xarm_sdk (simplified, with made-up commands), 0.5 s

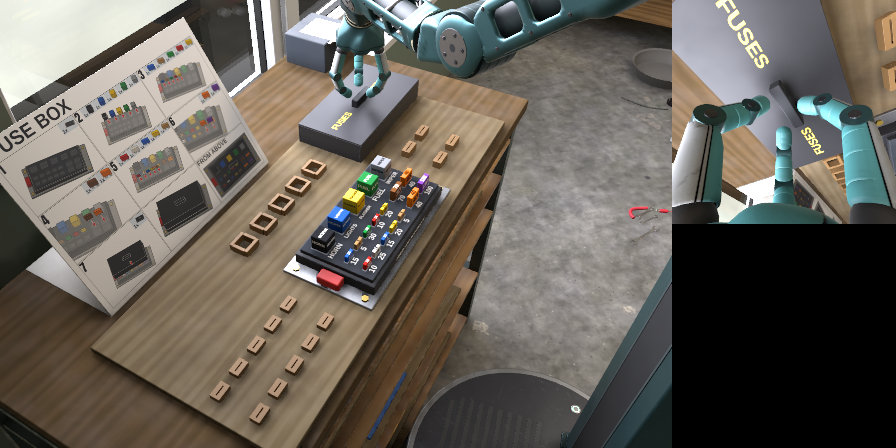R 517 -360 86, 0 0 -100, -35 94 0, 34, tips 0 -26 153, 22 13 152, -22 13 152. Base. Camera 192 638 756, 25 -66 -71, -94 -35 -1
arm.set_servo_cartesian([516.9, -359.5, 85.6, 179.7, 0.1, -159.7])
arm.set_gripper_position(197)
arm.move_thumb(0.0, -25.7, 152.9)
arm.move_index(21.9, 12.6, 152.1)
arm.move_middle(-21.9, 12.6, 152.5)
base.move(0.0, 0.0, 0.0)

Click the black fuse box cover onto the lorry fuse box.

arm.set_servo_cartesian([516.9, -359.6, 69.4, 179.8, 0.2, -159.8])
arm.set_gripper_position(193)
arm.move_thumb(0.0, -23.9, 152.8)
arm.move_index(21.0, 12.3, 152.1)
arm.move_middle(-20.7, 12.2, 152.5)
base.move(-0.2, 0.0, 0.0)
